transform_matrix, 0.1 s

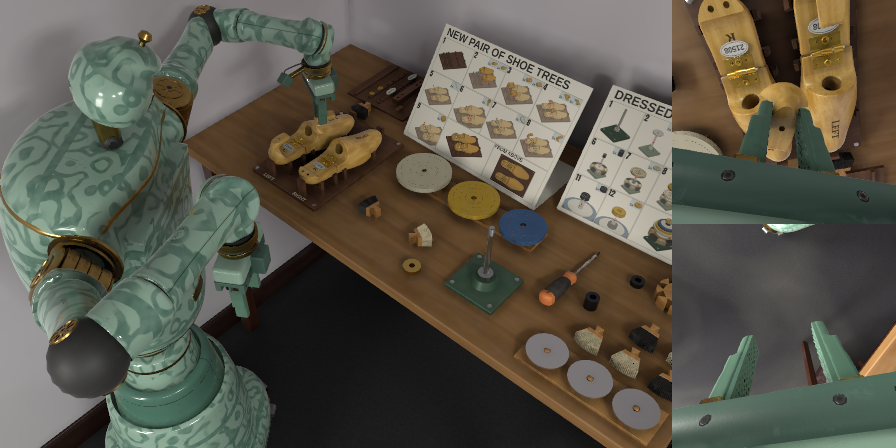R 338 -185 1120, -1 0 -100, 7 100 0, 53. L 354 465 1006, -1 0 -100, -43 90 1, 23. Base. Camera 623 -861 1982, -13 70 -71, 99 13 -6
right matrix: -0.997 0.075 -0.011 0.338 0.075 0.997 0.000 -0.185 0.011 -0.001 -1.000 1.120; gripper: 0.053
left matrix: -0.901 -0.433 -0.015 0.354 -0.433 0.902 0.000 0.465 0.013 0.006 -1.000 1.006; gripper: 0.023
base: 0.000 0.000 0.000

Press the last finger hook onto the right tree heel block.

right matrix: -0.997 0.075 -0.010 0.338 0.075 0.997 0.001 -0.185 0.010 0.000 -1.000 1.120
left matrix: -0.767 -0.642 -0.007 0.348 -0.641 0.767 -0.010 0.412 0.012 -0.003 -1.000 0.994; gripper: 0.013
